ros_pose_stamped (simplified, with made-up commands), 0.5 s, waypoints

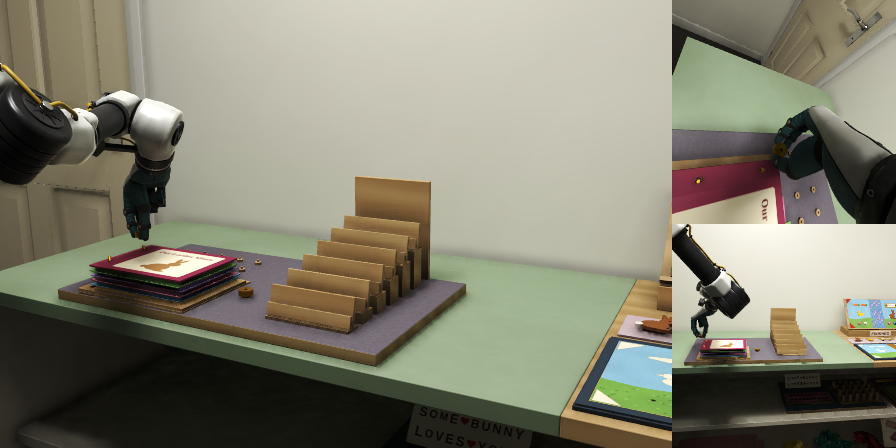R 404 -361 90, 0 -1 -100, 74 67 -1, 15, tips 15 28 124, 24 58 125, 6 58 125, -10 42 56, -22 41 51. Base. Camera -793 -989 400, 95 21 -23, 21 -98 -1
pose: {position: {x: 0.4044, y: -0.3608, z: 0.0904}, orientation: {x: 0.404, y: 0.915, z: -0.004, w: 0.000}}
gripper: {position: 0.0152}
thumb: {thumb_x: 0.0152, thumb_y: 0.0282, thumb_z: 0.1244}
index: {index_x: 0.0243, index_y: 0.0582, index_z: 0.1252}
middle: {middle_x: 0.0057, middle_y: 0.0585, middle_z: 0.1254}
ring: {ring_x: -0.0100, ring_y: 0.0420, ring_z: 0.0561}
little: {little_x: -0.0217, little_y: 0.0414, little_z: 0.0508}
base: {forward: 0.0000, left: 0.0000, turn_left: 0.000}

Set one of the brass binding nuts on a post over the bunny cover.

pose: {position: {x: 0.3899, y: -0.3834, z: 0.0957}, orientation: {x: 0.167, y: 0.986, z: 0.002, w: -0.001}}
gripper: {position: 0.0007}
thumb: {thumb_x: 0.0162, thumb_y: 0.0401, thumb_z: 0.1214}
index: {index_x: 0.0230, index_y: 0.0524, index_z: 0.1232}
middle: {middle_x: 0.0055, middle_y: 0.0520, middle_z: 0.1226}
ring: {ring_x: -0.0106, ring_y: 0.0415, ring_z: 0.0567}
little: {little_x: -0.0211, little_y: 0.0410, little_z: 0.0513}
base: {forward: 0.0000, left: -0.0002, turn_left: 0.000}
